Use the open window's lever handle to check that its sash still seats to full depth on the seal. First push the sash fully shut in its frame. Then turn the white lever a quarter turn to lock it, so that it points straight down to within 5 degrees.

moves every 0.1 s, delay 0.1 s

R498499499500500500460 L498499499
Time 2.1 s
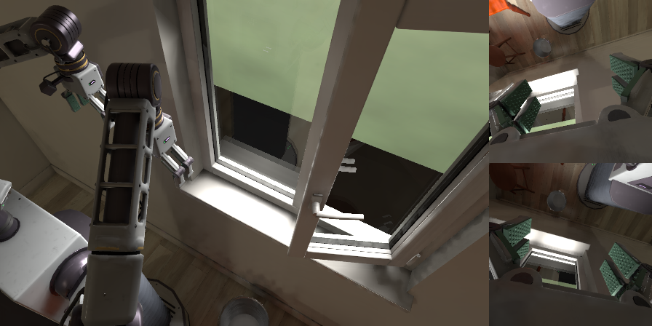C551 R456641360500600499413500550112e450632272 L406641404500600499413500549112e312620407

R503500497502502499460e507505498
R511503493504505498460e512512491
R521506488508509498500
R530508484511513497500
R534509482513514496500
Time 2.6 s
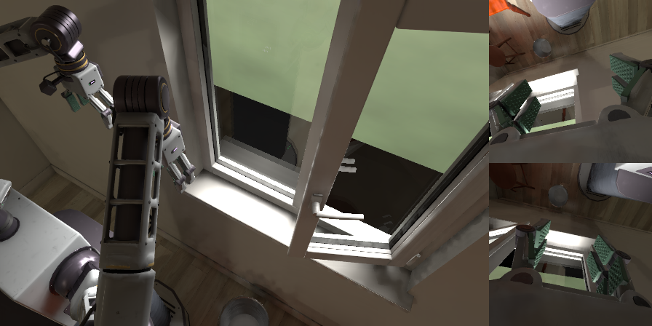C551 R465644356503599510420497560070e455640265 L406641404500600499413500549112e312620407

R533509482513514495500e511532474
R532509484514513495500e511534475
R531508485515512496500e513538477
R529507487514511496500
R525507488513510497500
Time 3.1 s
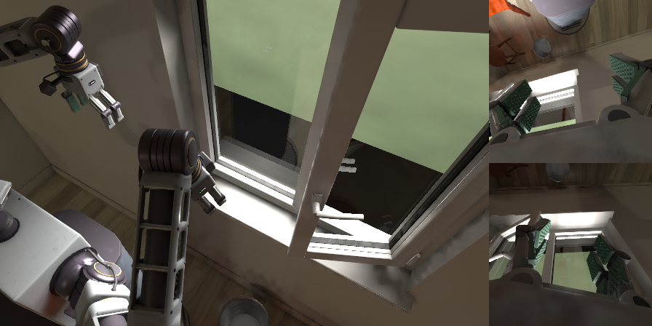C551 R483650348514593533435483574070e462659252 L406641404500600499413500549112e312620407

R523506489512508497500
R521505490512507498500e503530487
R520504490512507498500e490522482
R519504490512506498500e481516479
R520504489513506498500e479516479
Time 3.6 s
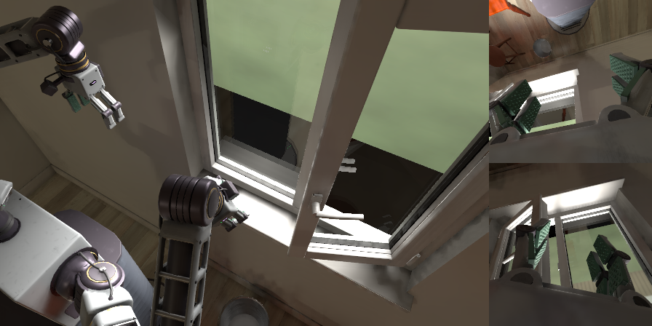C551 R495654344522583551444468576070e462674244 L406641404500600499413500549112e312620407

R523506489514506499500e482520481
R526507488516505500500e485526483 L498499500
R529508488518505501500
R530509488519505502500 L499499500
R530509489519504502500
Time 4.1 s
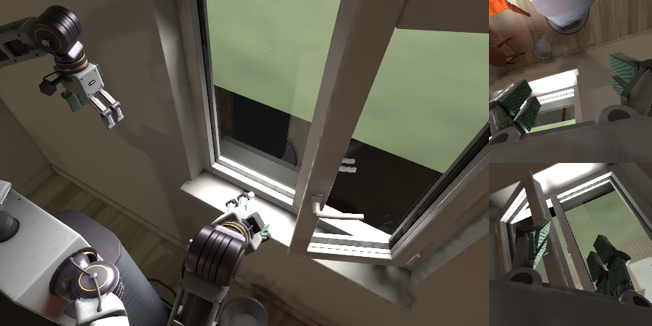C551 R510658338526565572452444568070e453688235 L406641404500600499413500549112e312620407

R529508488519503503500
R529509488519502505500
R531510488518501506500
R533511488518500507500
R534511488517500509500
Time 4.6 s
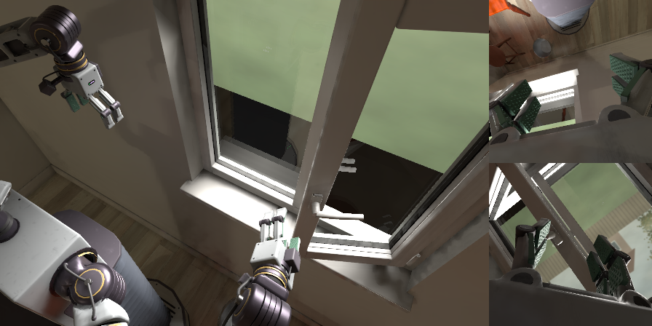C551 R527664333522540589460420545070e450702232 L406641404500600499413500549112e312620407

R534512488517500510500
R534512488516499510500
R535512488515499511500
R536513487515499512500
R537514487514499513500
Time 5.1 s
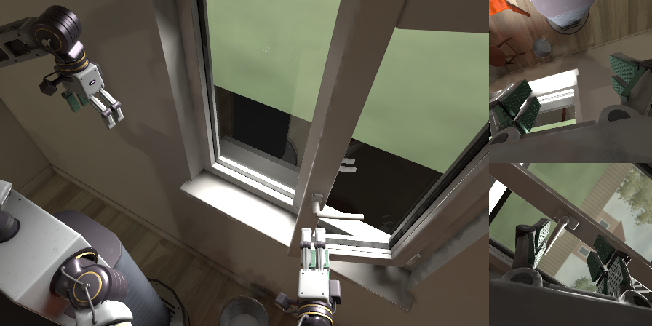C551 R549673326514514598481403516070e456710236 L406641404500600499413500549112e312620407

R536514487513498513500
R533512489511498512500
R526509490508499510500
R519506493506500507500
R510503496503500504500
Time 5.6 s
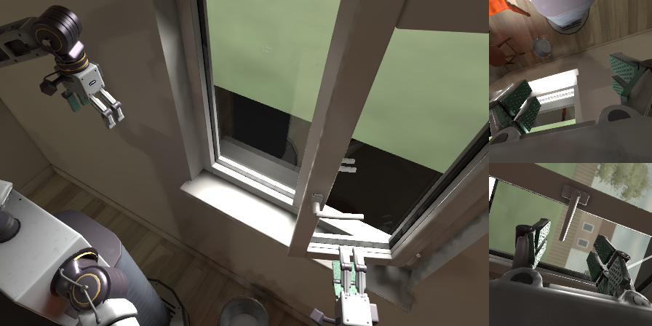C551 R564679322510501599498400501070e465711242 L406641404500600499413500549112e311620407

R502500498
hold
R498498499500501500500
hold
hold
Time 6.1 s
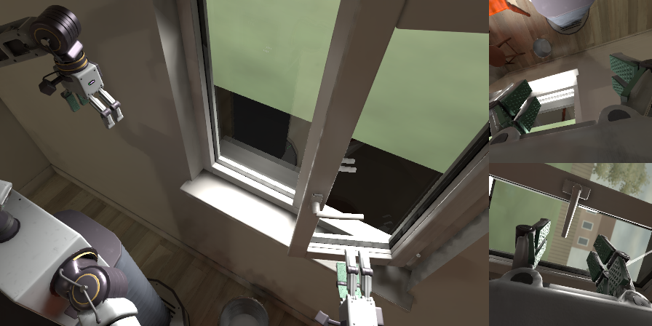C551 R565679321510500599500400500070e465711242 L406641404500600499413500549112e311620407

R499499506
R501500516
R504501528
R505502535500500500476
R505502540
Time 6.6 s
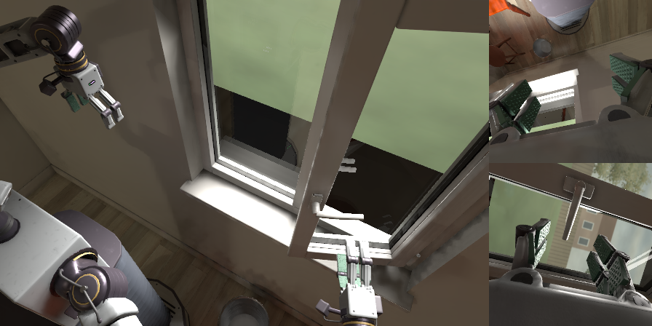C551 R567680332510500599500400500066e469710245 L406641404500600499413500549112e311620407

R505502540
R505500536
R503499532
R502498525
R500498520
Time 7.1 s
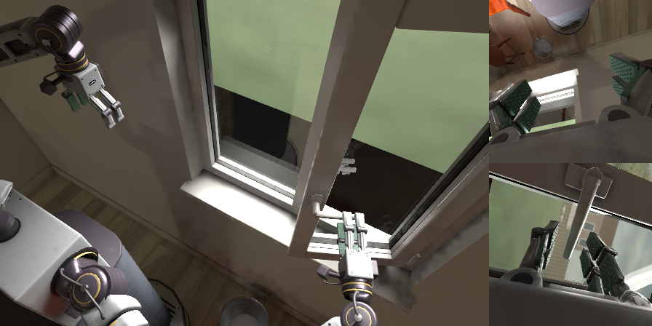C551 R570682350510500599500400500046e475708251 L406641404500600499413500549112e311620407

R499498513
R499498509
R499498504
hold
R498498500500500500460
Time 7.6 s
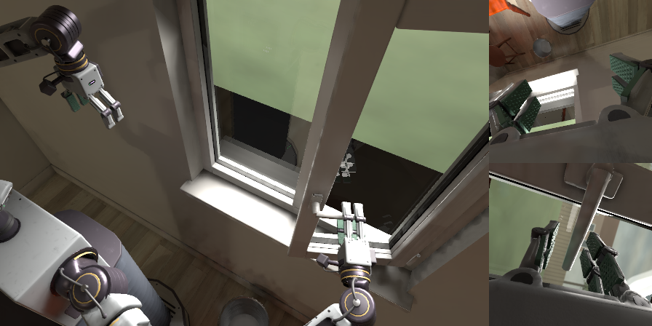C551 R570682355511500599500400500046e477707252 L406641404500600499413500549112e311620407

R498497500500500500460
R497497500500500500460
R497498499500500500465
R498500499
hold
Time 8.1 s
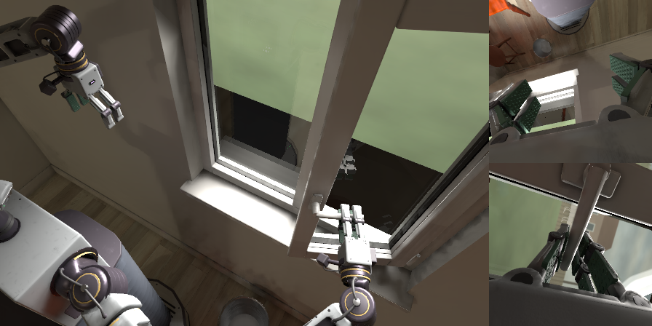C551 R570681355511500599500400500016e477707253 L406641404500600499413500549112e311620407

hold
hold
R498500508500503500500
R498499518500507500500
R500498532499512500500
R502498540499514500500
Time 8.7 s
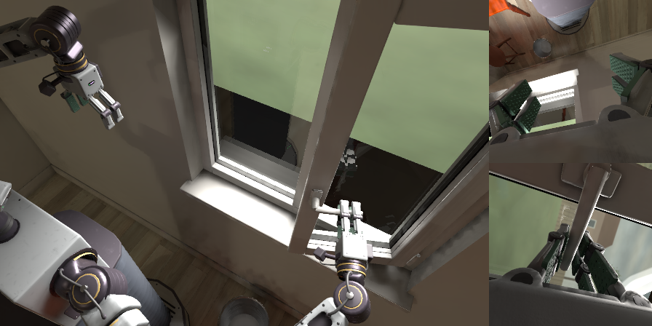C551 R571681363523500597500400500016e477706252 L406641403500600500413500550112e312620407

R505498543500515500500
R507498542500515500500
R508498535500513500500e511490513
R507498527500510500500e512493514
R505498519500507500500
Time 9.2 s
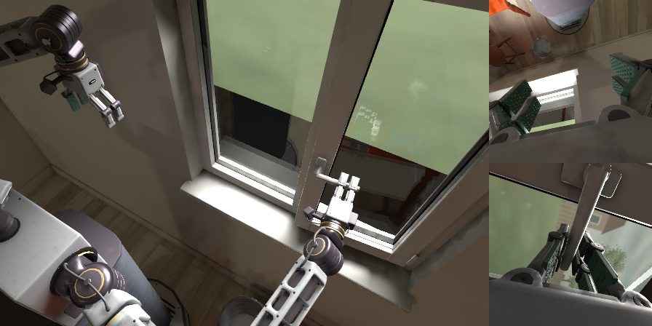C551 R574681382545501589500400501016e481701257 L406641405500600499413500549112e312620407

R504498514500505500500
R502498510500504500500
R502497509
R502497508501501500500
R502497507
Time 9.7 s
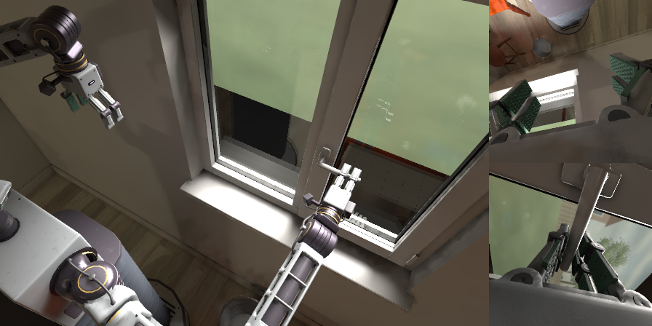C551 R577681387551500586500400500016e484697261 L406641404500600499413500550112e312620407

hold
hold
hold
R501503505502500504500
R501508505505500509500
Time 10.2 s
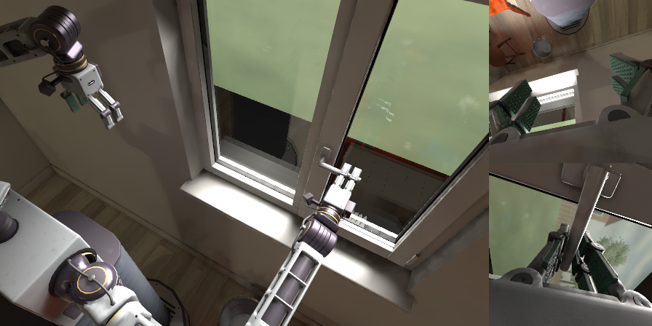C551 R577681387551500586500400500016e484697261 L406641404500600499413500549112e312620407

R500517506509500515500
R498525506511499520500
R496532508511498523500
R494532509510498523500
R492529510510498522500
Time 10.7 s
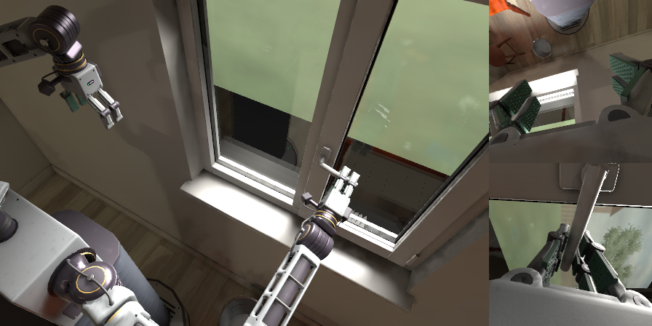C551 R576689388552498585528406481016e484698260 L406641404500600499413500549112e312620407

R490527511510498522500
R489525512510498522500
R487524513510498522500
R486523514509498521500
R484521515509497521500
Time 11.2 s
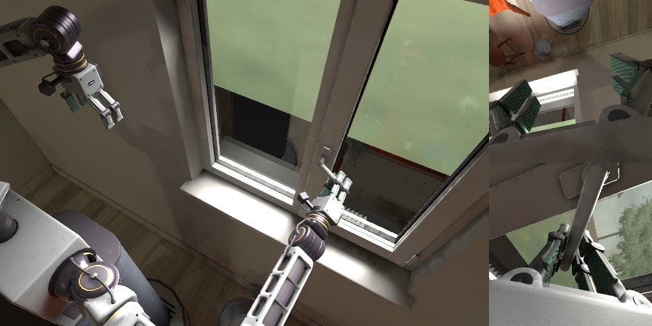C551 R572695390553499585553423466016e483696260 L406641404500600499413500549112e312620407

R483520516510497521500
R482519516510497521500
R480517517510497522500
R479515518510497521500 L499499501
R478513518511497521500
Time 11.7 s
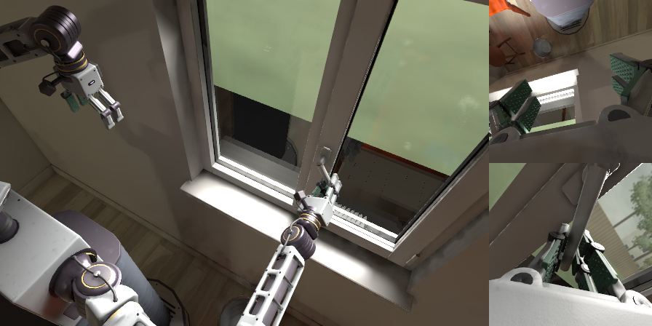C551 R567700393552500585574450455016e482694259 L406641404500600499413500549112e312620408

R477511519511497521500
R476509519511497521500
R476507520511497521500
R475505520511497520500
R475503520512497520500
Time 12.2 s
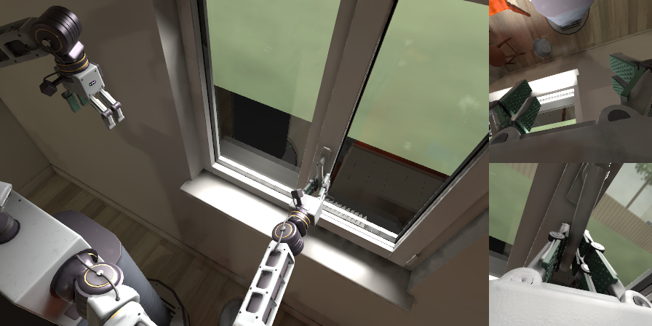C551 R561703396552502585584484448016e482693259 L407641403500600500413500549112e311620408

R477501519510496518500
R479500518508496514500
R483499515506497509500
hold
hold
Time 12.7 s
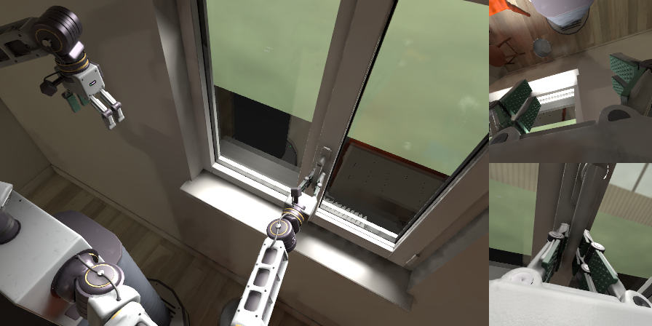C551 R558703398552502586585503448017e482693259 L407641403500600500413500549112e311620408

hold
R492499507501498502500
R497499501500499501529
R498498499501500501500
R498498500
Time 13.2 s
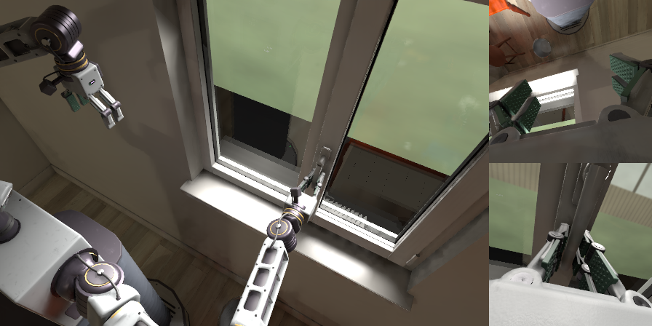C551 R557703399551502586586501449030e482693259 L406641405500600499413500549112e311620408

R500498497
R501498494 L501499495
hold
R498497497500500500524
R493497494
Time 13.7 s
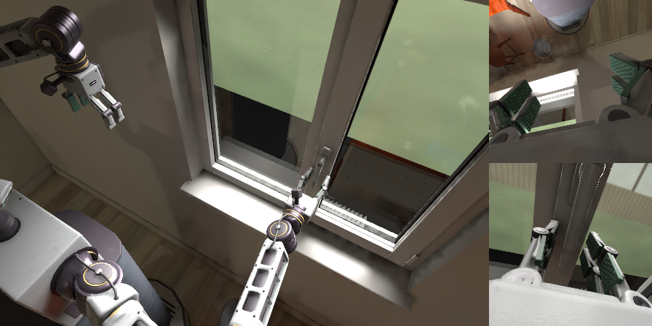C551 R558703397552502586586503448047e481693258 L407641403500600500413500550112e312620407

R487498488
R481498476 L496499501
R477498466
R476498461
R477498462
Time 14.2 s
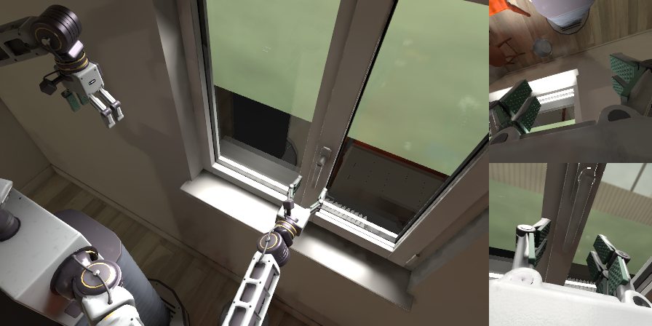C551 R549703384552502585585503448070e470693246 L406641404500600499413500549112e311620407

R482499470
R486499479
R492499491
hold
hold
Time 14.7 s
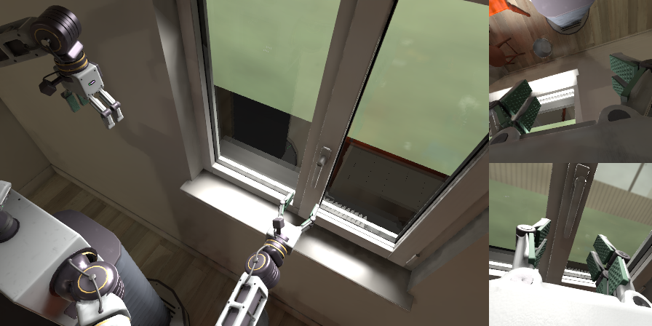C551 R544703374552502586586503448070e462695239 L406641404500600499413500549112e312620407

hold
hold
hold
R497497498
R496496498
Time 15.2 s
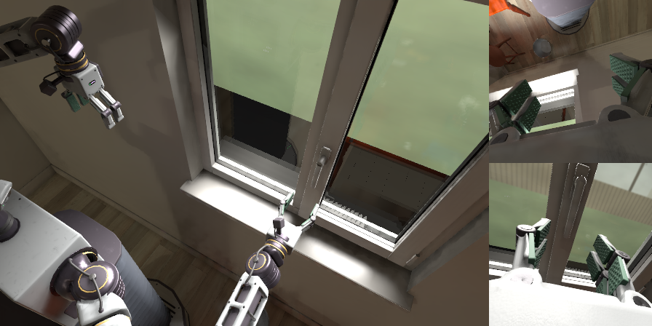C551 R544703374552502586586503448070e461695239 L406641404500600499413500549112e312620407

R496496499
hold
hold
hold
hold
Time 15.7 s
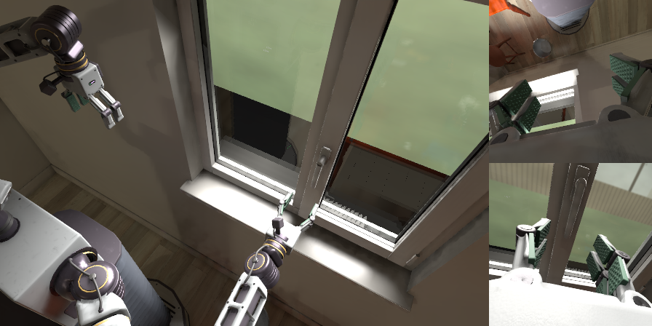C551 R543703374552502586586503448070e461695238 L406641404500600499413500549112e312620407

hold
hold
hold
hold
hold
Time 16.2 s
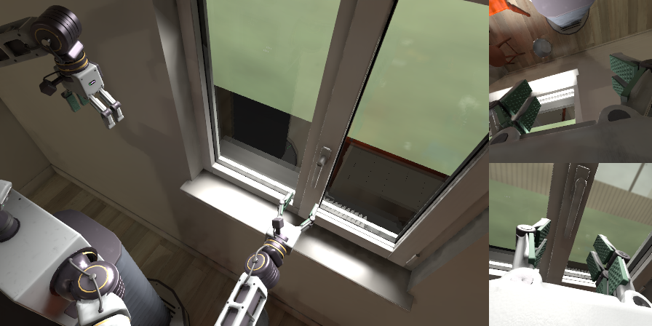C551 R543703374552502586586503448070e461695238 L406641404500600499413500549112e312620407

done
